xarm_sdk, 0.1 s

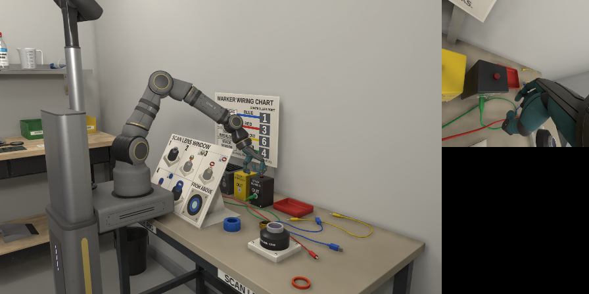R 465 -207 140, -21 -2 -98, 65 -75 -12, 13, tips 14 21 91, 15 57 91, 5 36 62. Base. Camera -468 -1133 531, 62 75 -21, 77 -64 0
arm.set_servo_cartesian([464.9, -207.0, 140.0, -173.0, 9.9, 41.8])
arm.set_gripper_position(137)
arm.move_thumb(14.5, 21.3, 90.6)
arm.move_index(14.6, 57.5, 91.5)
arm.move_middle(5.4, 36.3, 62.1)
base.move(0.0, 0.0, 0.0)

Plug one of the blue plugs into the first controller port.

arm.set_servo_cartesian([465.2, -209.7, 139.2, -172.9, 9.9, 41.8])
arm.set_gripper_position(139)
arm.move_thumb(14.5, 21.1, 90.7)
arm.move_index(14.7, 57.5, 91.4)
arm.move_middle(5.4, 36.4, 61.7)
base.move(4.6, -31.4, -0.1)
